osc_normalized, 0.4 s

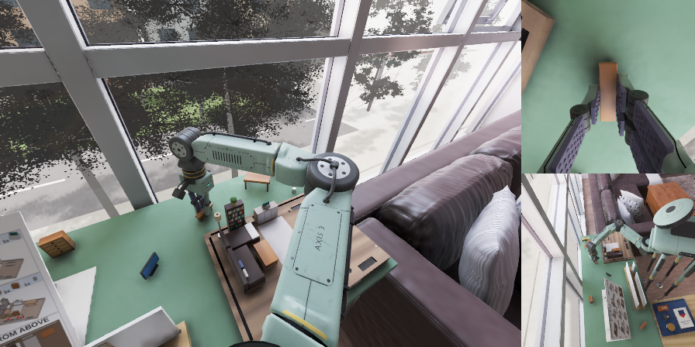R 713 151 37, 0 0 -100, 52 85 0, 17. Base. Head -4 37. Camera 243 -6 531, 80 -6 -60, -7 -100 0

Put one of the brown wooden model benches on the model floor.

[0.000, 0.000, 0.025, 0.000, 0.000, 0.000, 1.00, 0.000, 0.000, 0.000, 0.000, 0.000]
